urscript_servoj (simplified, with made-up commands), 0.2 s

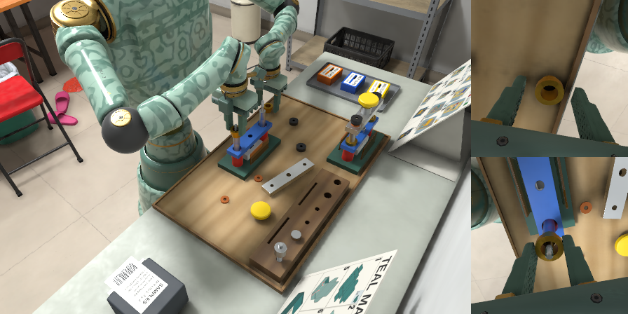R joints 77 28 -78 116 119 -124 38, 386 -80 159, 1 0 -100, 100 0 1, 31. L joints 41 47 -66 129 90 -118 22, 312 185 35, 0 0 -100, -100 0 0, 54. Torso joints 355. Base. Camera 870 -676 822, -45 54 -71, 79 61 -4
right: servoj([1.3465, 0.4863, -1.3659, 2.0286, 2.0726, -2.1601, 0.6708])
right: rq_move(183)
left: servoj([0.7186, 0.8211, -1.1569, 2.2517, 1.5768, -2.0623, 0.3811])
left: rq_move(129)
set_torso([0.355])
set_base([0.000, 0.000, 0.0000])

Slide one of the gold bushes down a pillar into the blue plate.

right: servoj([1.3419, 0.4897, -1.3658, 2.0303, 2.0675, -2.1591, 0.6674])
right: rq_move(206)
left: servoj([0.7192, 0.8211, -1.1571, 2.2524, 1.5771, -2.0629, 0.3820])
set_base([0.000, 0.000, 0.0003])
